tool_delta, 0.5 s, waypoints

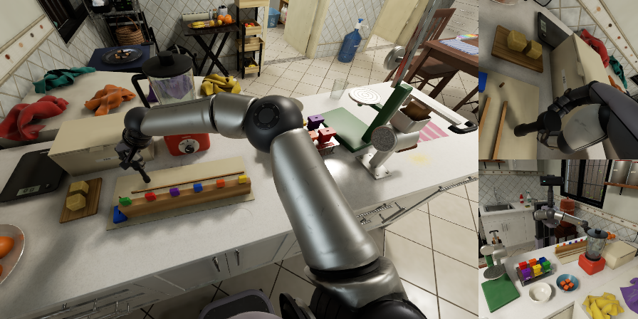R -309 448 353, 0 100 -1, -93 0 38, 24, tips 13 19 104, 20 56 105, 5 57 105, -9 35 48. Base. Head -16 50. Camera 563, 0 77 64, 100 0 0

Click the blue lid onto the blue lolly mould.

R501501507501500500485t501512498i499493498m500494498r500501499 B500500500
